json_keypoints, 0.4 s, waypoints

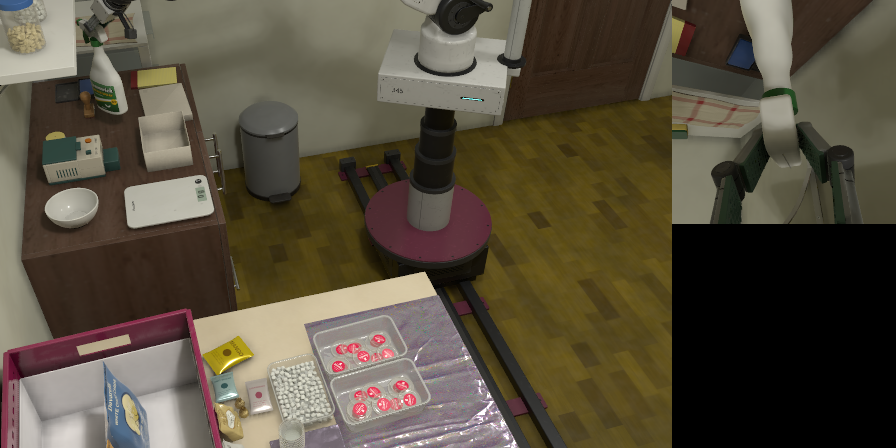R 413 -938 396, -26 -66 -71, 93 -36 0, 25. Base. Camera 2035 99 1299, -73 -16 -67, -22 98 0
{"arm": {"points": [443.8, -858.8, 480.9, 392.4, -929.7, 395.8, 434.0, -945.9, 395.9]}, "base": [0.0, 0.0, 0.000]}

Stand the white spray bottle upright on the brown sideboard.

{"arm": {"points": [443.9, -862.8, 434.8, 397.5, -935.7, 349.8, 429.0, -948.0, 349.8]}, "base": [0.2, 0.0, 0.000]}
